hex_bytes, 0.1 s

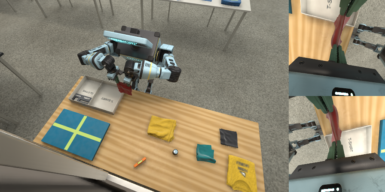R -235 906 725, 14 99 -5, -33 0 -95, 4. L -140 908 693, -13 99 5, 32 0 95, 3. Base. Camera 1136, -2 84 54, 100 2 0

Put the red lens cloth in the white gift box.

800800800800800800FF2800800800800800800FFF800726800
